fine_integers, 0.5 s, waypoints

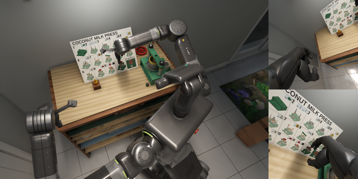R 533 -131 198, 0 0 -100, 82 -57 0, 41, tips 15 19 124, 24 75 126, 7 75 125, -10 40 66, -21 39 60. L 374 370 320, -1 0 -100, -98 18 1, 21, tips 17 -22 107, 17 -72 108, 6 -43 74, -10 -40 66, -22 -39 60. Base. Camera -56 354 977, 37 -41 -83, -73 -69 1
53337,-13120,19844,27813,14587,-17,4121,1495,1887,12435,2369,7514,12558,655,7503,12546,-951,4000,6605,-2137,3893,5974,37357,36973,32007,20052,-24132,-67,2060,1660,-2193,10681,1670,-7174,10778,624,-4332,7398,-1003,-3979,6586,-2156,-3858,5977,0,0,0

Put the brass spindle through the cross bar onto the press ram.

58749,4877,11888,27804,14716,-35,4119,1510,1881,12433,2364,7504,12558,658,7492,12547,-953,4004,6547,-2123,3895,5985,37382,36958,31996,20042,-24127,-60,2073,1656,-2198,10682,1695,-7197,10791,626,-4333,7409,-1009,-3977,6575,-2130,-3857,5988,1,4,-3
